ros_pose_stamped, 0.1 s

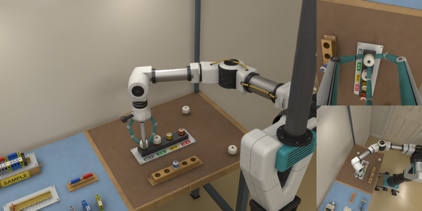R 599 117 62, 0 0 -100, 88 -47 0, 42, tips 0 -27 199, 23 14 199, -24 13 199. Base. Camera -414 663 1090, 69 -43 -59, -56 -83 -5
pose: {position: {x: 0.5987, y: 0.1167, z: 0.0622}, orientation: {x: -0.856, y: -0.516, z: 0.001, w: 0.001}}
gripper: {position: 0.0417}
thumb: {thumb_x: 0.0000, thumb_y: -0.0274, thumb_z: 0.1993}
index: {index_x: 0.0232, index_y: 0.0138, index_z: 0.1990}
middle: {middle_x: -0.0238, middle_y: 0.0133, middle_z: 0.1994}
base: {forward: 0.0000, left: 0.0000, turn_left: 0.000}

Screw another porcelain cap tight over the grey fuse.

pose: {position: {x: 0.5982, y: 0.1166, z: 0.0631}, orientation: {x: -0.645, y: -0.764, z: 0.001, w: 0.001}}
gripper: {position: 0.0418}
thumb: {thumb_x: 0.0000, thumb_y: -0.0268, thumb_z: 0.1995}
index: {index_x: 0.0224, index_y: 0.0131, index_z: 0.1991}
middle: {middle_x: -0.0232, middle_y: 0.0135, middle_z: 0.1993}
base: {forward: 0.0001, left: 0.0000, turn_left: 0.000}
